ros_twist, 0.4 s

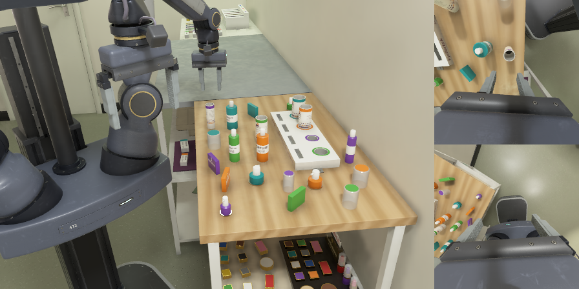R 372 56 310, 0 0 -100, 0 -100 0, 110. L -20 513 137, 1 -1 -100, -71 -70 0, 45. Base. Camera 925 -224 564, -69 54 -48, 64 76 -5

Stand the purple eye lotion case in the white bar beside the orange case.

right_twist: {linear: {x: 0.001, y: 0.001, z: 0.000}, angular: {x: 0.00, y: 0.00, z: 0.00}}
right_gripper: {position: 0.110}
left_twist: {linear: {x: -0.006, y: -0.003, z: -0.026}, angular: {x: 0.01, y: 0.00, z: -0.03}}
left_gripper: {position: 0.045}
cmd_vel: {linear: {x: 0.000, y: 0.000}, angular: {z: 0.000}}
